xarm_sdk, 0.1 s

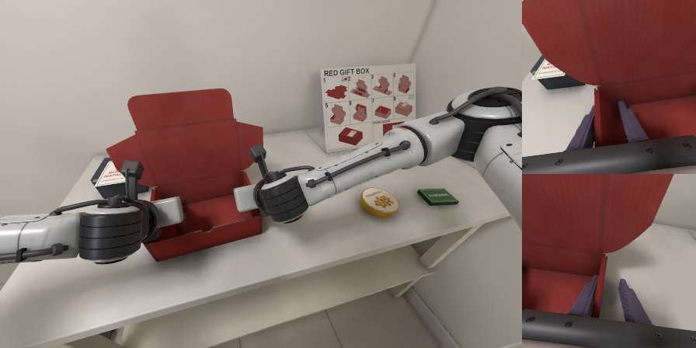R 545 -113 29, 77 2 -64, 2 -100 0, 42. L 546 119 33, 77 1 -64, 1 -100 0, 42. Base. Head -16 39. Camera 152 -24 414, 75 -22 -63, -28 -96 0
right.set_servo_cartesian([545.3, -113.0, 28.5, -179.8, -50.2, 1.0])
right.set_gripper_position(281)
left.set_servo_cartesian([545.9, 118.9, 33.1, 179.9, -50.1, 0.8])
left.set_gripper_position(279)
base.move(0.0, 0.0, 0.0)
head.move(-16.1, 39.0)

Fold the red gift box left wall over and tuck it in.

right.set_servo_cartesian([547.7, -120.8, 34.9, -183.4, -53.7, 3.3])
left.set_servo_cartesian([546.0, 127.9, 36.5, 183.3, -53.8, -1.9])
base.move(0.0, 0.1, 0.0)
